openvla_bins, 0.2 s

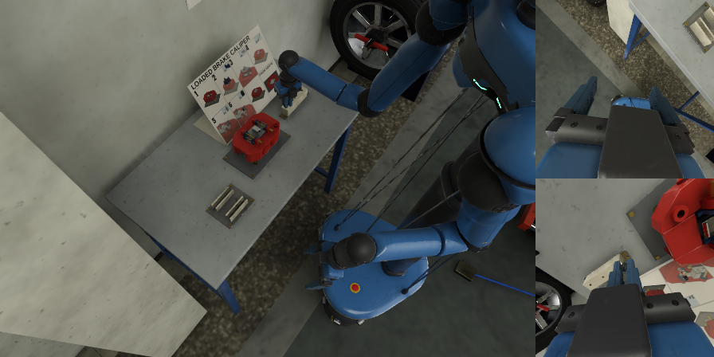R 78 -303 1466, 2 47 88, -89 40 -20, 11. L 125 266 1073, -47 42 78, 1 -88 48, 94. Base. Camera 1274, -2 -48 -88

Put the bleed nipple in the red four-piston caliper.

115 148 108 127 114 103 0 128 128 128 128 128 128 255 128 128 128
